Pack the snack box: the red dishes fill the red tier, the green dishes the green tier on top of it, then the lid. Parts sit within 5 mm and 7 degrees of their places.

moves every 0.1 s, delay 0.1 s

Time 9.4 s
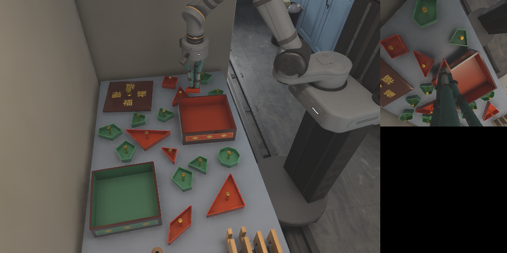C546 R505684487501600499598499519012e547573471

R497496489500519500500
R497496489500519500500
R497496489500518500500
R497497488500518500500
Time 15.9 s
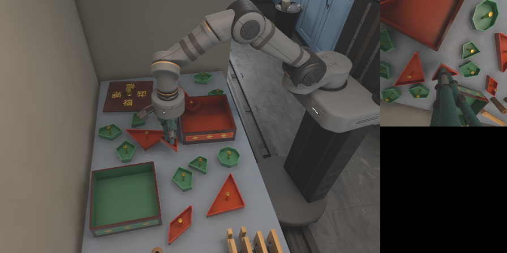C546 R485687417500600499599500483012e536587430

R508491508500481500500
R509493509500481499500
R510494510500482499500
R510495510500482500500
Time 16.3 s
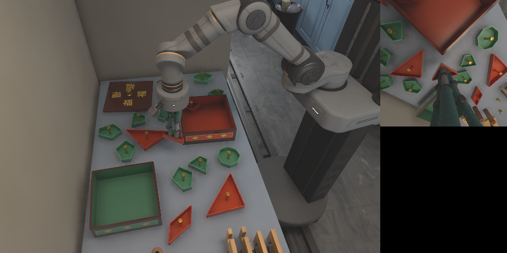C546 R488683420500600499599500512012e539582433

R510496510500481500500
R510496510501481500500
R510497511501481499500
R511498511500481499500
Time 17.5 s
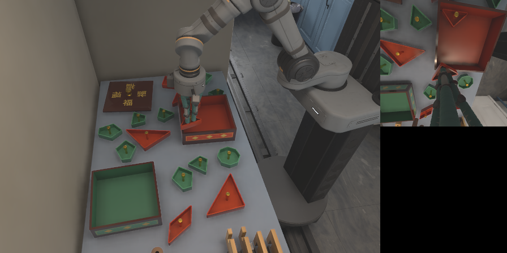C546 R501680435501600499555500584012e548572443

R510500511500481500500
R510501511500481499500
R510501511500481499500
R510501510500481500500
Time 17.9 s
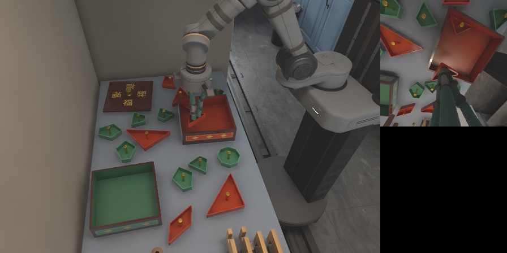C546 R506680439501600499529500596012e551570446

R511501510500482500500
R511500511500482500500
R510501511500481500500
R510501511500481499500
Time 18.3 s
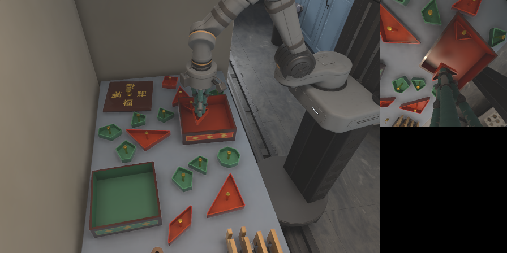C546 R510681444501600499500501600012e554568450

R510501511500481499500
R511501511500481500500
R511501511500482500500
R511501511500482500500
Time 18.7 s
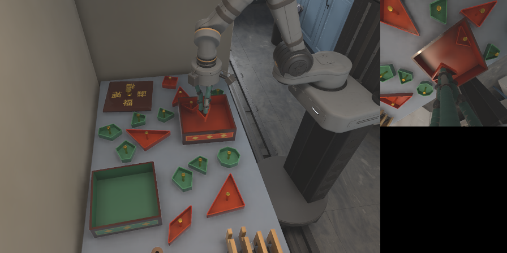C546 R514681448501600499475501597012e557566454

R513502513500481500500
R514504515500482500500
R515506515500487499500
R514508514501493499500
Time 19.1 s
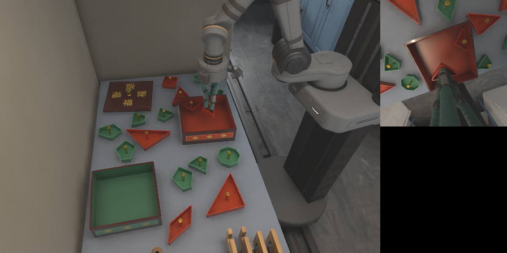C546 R520682455500600499446501584012e560565458

R508505508
hold
R500500500
hold
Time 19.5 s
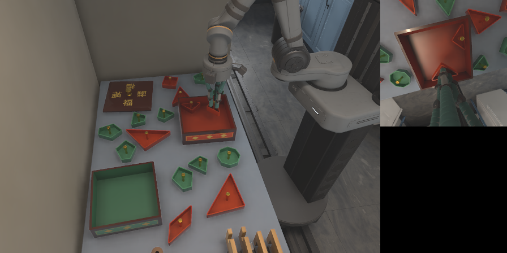C546 R524685458501600500441501580012e560564460

hold
R500503500
R500508500500500501500
R500514499
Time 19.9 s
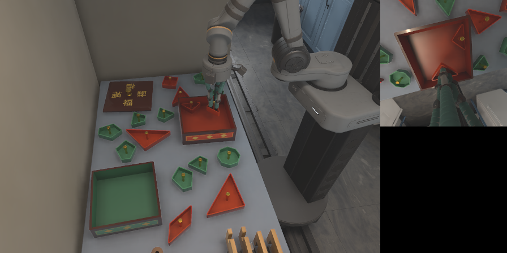C546 R524685458501600500441501581012e560565460

R500519499
R500521500
R500520500
R500517500
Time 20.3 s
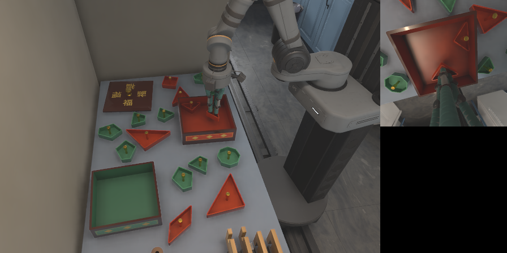C546 R524693458501600500441500581012e553567459

R500515500
R500510500
R500506500
hold
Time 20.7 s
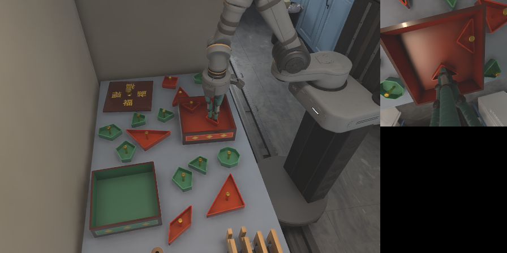C546 R524700458501600500441500581012e546571459

hold
hold
R500501500500500500510
R500501500500500500505
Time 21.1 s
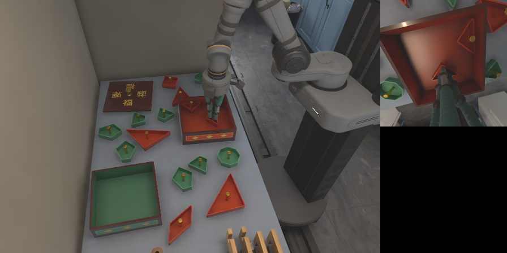C546 R524700458501600500441500581012e546571459

hold
hold
R500495500
R500485500
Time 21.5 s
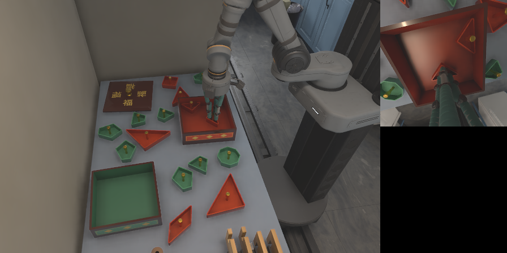C546 R524700458501600500441500581017e546571459

R495473499500498500500
R487464496500495500500
R477467492500491500511
R465480488500486499500
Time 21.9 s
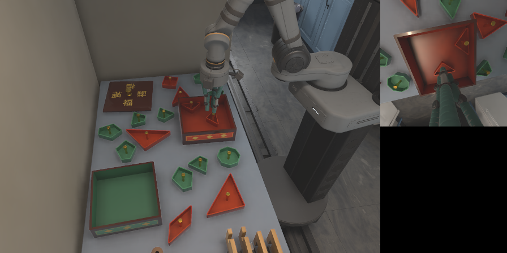C546 R520687457500600500437500577017e555567459

R458494486500482499500
R455502485500481500500
R456505485499481500500
R457507485499482500500
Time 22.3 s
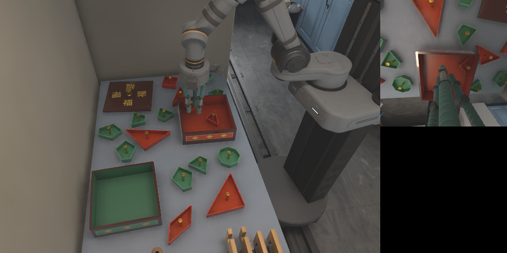C546 R502685451501600500419501558028e547570457

R457509486500482501500
R456509486500481502500
R457509485499481501500
R457509486499482501500
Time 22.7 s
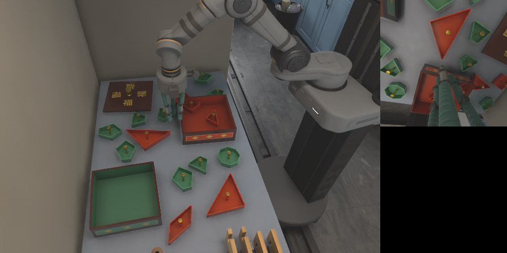C546 R484688444502600500406502533028e534581453

R457510487500483501500
R459511487500485501500
R463512487500488502500
R471512491500493502500
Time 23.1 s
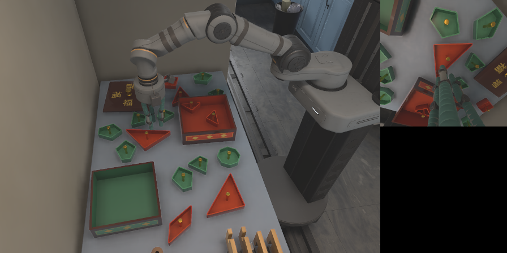C546 R466693438502600500400502509028e521599449

R480511494499497501500
R489506497499499501500
hold
hold
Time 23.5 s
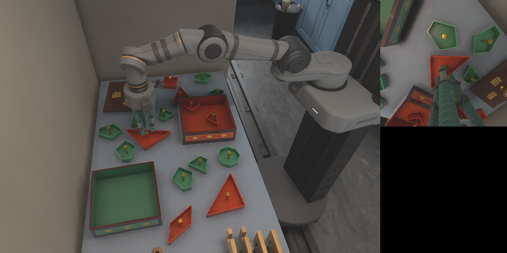C546 R459697436502600500400502504028e516614447

hold
R499507500
R499515500
R500517500
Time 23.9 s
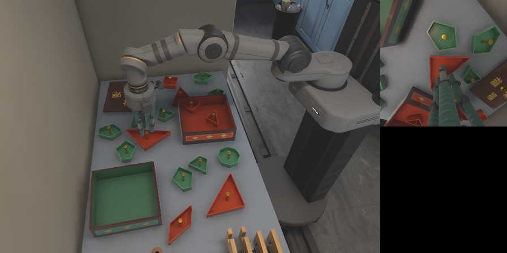C546 R459699436501600500400501505028e516614447

R499515500501500501481
R500510500
hold
hold
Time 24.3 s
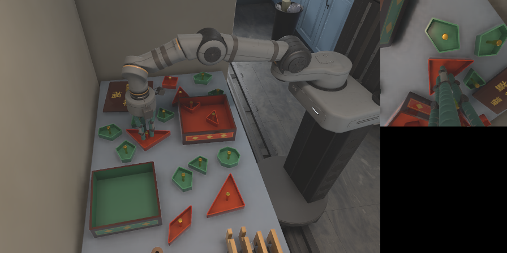C546 R459704436501600500400500505020e515616447

R499500501
hold
hold
R500500500500500500496
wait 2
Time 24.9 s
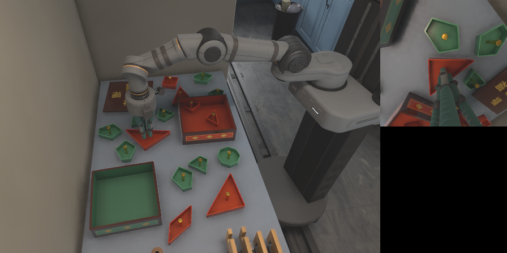C546 R459704436500600500400500505012e515616447

R500489500
R500479500500501500500
R502473500500506500500
R503474500500512500500
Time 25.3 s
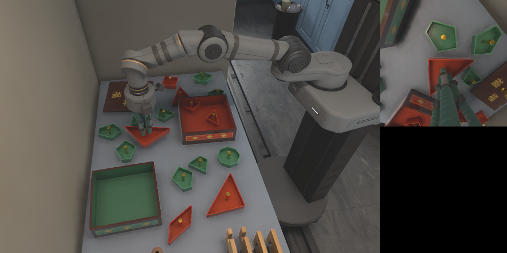C546 R459698436500600500400500506012e516614447

R505481500500517499500
R506488500500519499500
R506492501500519500500
R506493501500519500500
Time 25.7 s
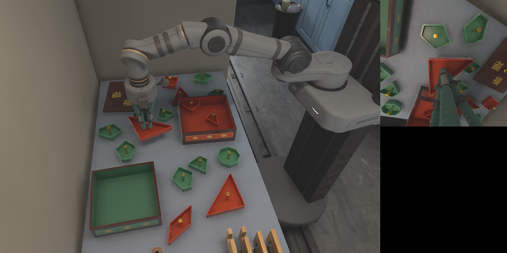C546 R461691436501600500404501528012e518608447

R506494501500519500500
R507495500500518500500
R508495500500518499500
R508495501500519499500
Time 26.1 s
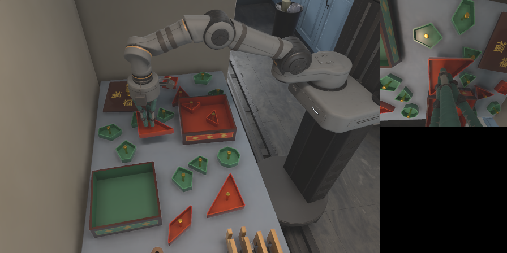C546 R464688436501600500418500557012e520602447

R508496501500519500500
R508496501500519500500
R508496501500519500500
R508497500500519500500
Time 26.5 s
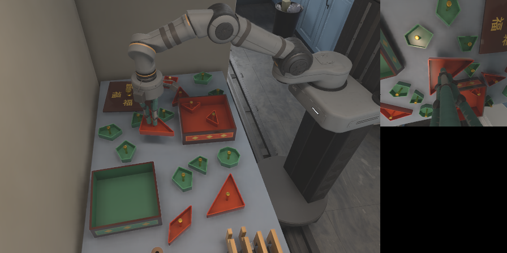C546 R467686437501600500438501579012e522597447

R508497501500519500500
R509497501500519499500
R509497500500518499500
R508497501501519500500
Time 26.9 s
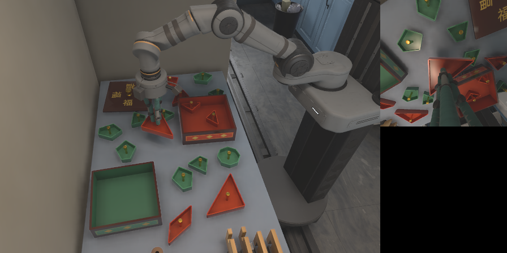C546 R471685437501600500464501593012e525593446

R508498501501519500500
R509498501500519500500
R509498501500519500500
R509498501500519500500
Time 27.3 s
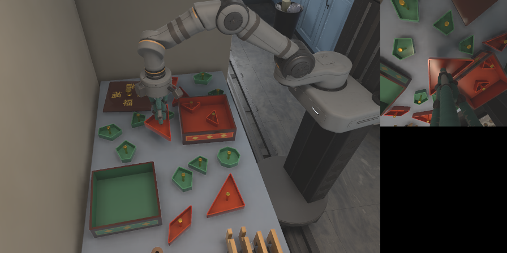C546 R475684438501600500492500600012e528590445

R509498500500519500500
R508498501500519500500
R508498501500518499500
R509499501500519499500
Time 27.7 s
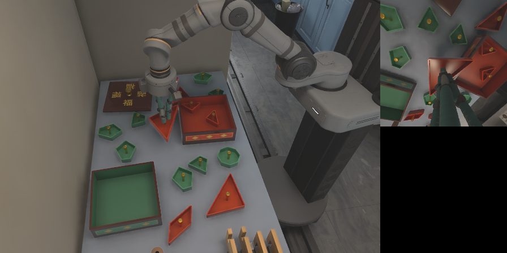C546 R478684438501600500521500598012e531586445

R509499500500519500500
R509499500500519500500
R509499501500519500500
R509499501500519500500
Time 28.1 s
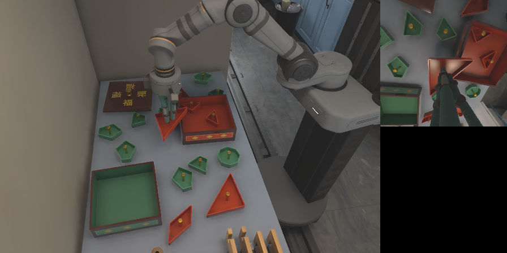C546 R482683438501600499548500587012e534584444

R508499501501519500500
R509498501501518499500
R509499501500518499500
R508500501500519500500
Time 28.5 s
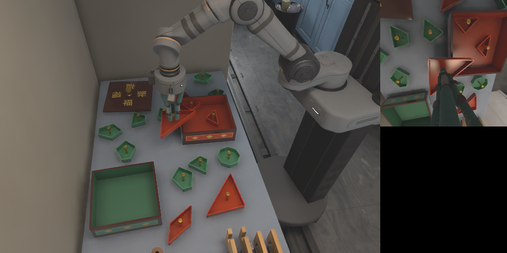C546 R486683439501600500571499570012e537582443

R508499501500519500500
R509499500500519500500
R509499500500519500500
R509499501500519500500
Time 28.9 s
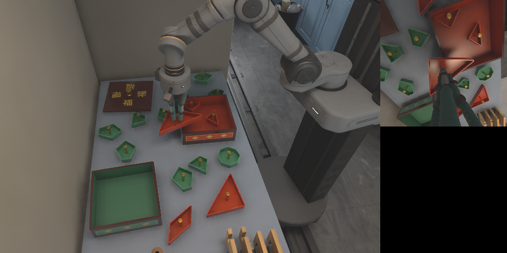C546 R490683439501600499589500546012e540580443

R510499501500519500500
R512500501501518500500
R520499502501515499500
R529499503500511499500
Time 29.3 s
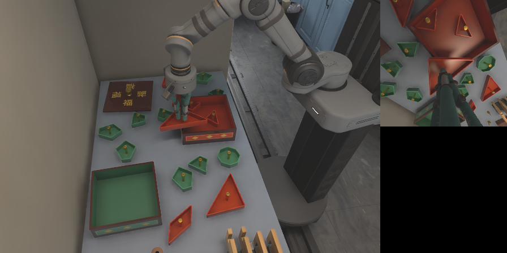C546 R495683439501600499598500520012e543577442

R541500504500506500500
R549501504
R542504503
R527506502
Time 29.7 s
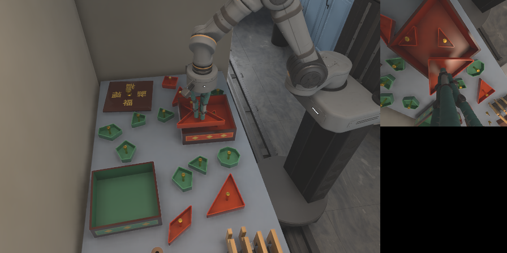C546 R513683441500600499599501512012e555570441

R512505501500500498500
hold
hold
hold
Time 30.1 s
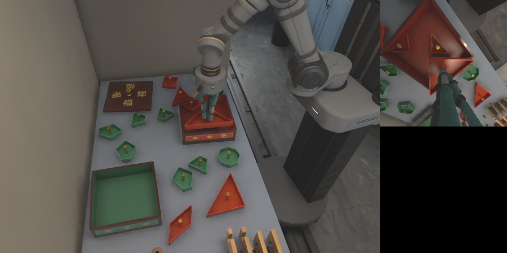C546 R517685442501600499599499512012e559569441

R500503500500501500500
R500507501
R500514501
R500519500
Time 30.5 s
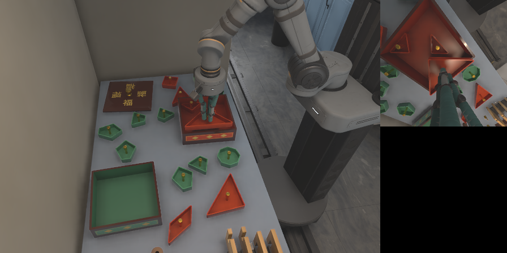C546 R517687442501600499599499511012e557570441

R500521500
R501520500
R502517499
R502514499
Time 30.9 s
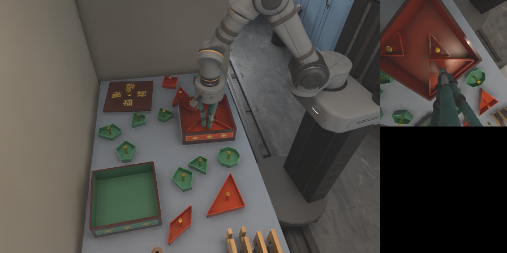C546 R518696442501600499599499511012e552574441

R501510499
R500506500
hold
hold
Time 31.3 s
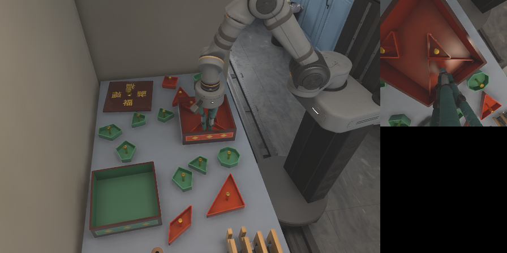C546 R518700442501600499599499511012e549576441

R500501500500500500510
R500500500500500500504
hold
R500500500
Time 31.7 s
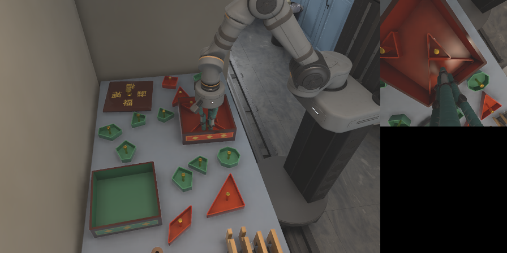C546 R518700442501600499599499511016e549576441

R500499500
R500491500
R500481499
R501470493
R503463485500499500512
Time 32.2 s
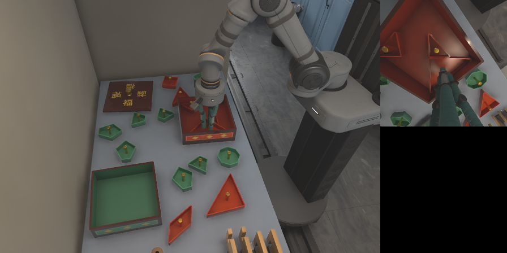C546 R518696441501600499599499511016e551574441

R506471470500498500500
R508485457500497500500
R508497450500496500500
R509503449500496500500
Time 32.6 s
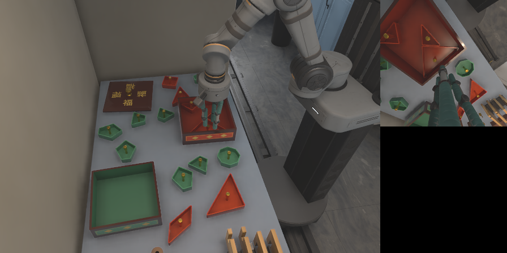C546 R520684430500600499599500514028e562569434

R509507450500497500500
R509508450500497500500
R509509450499497500500
R509509451499497500500
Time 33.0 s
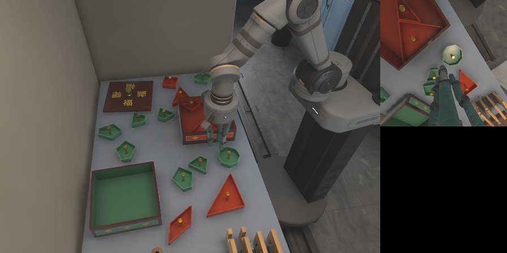C546 R524686408500600500598500519028e564571421

R509510451499496500500
R509510451499496500500
R509511452500497501500
R508512454500498501500
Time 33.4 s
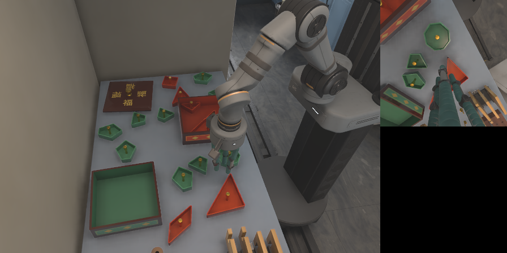C546 R529691386501600500597499524028e565576408

R507512466499498500500
R504511480
R500506492
R500501498
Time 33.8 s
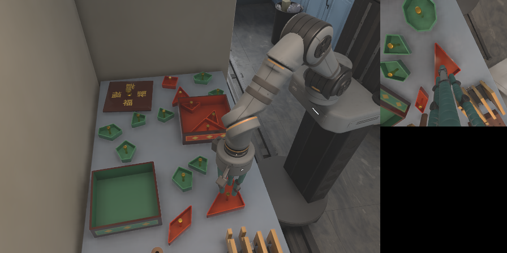C546 R532696371501600501596499527028e565582398

hold
R500500500
R500502500
R500507500
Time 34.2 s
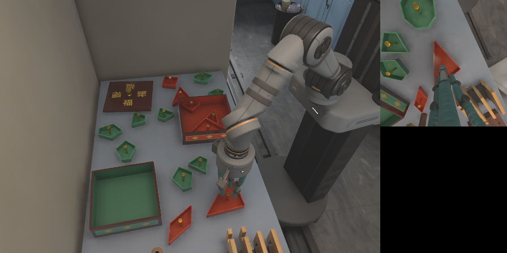C546 R532696370501600500596500527028e565582398

R500513500
R500516500
R500516500500500501481
R500510500
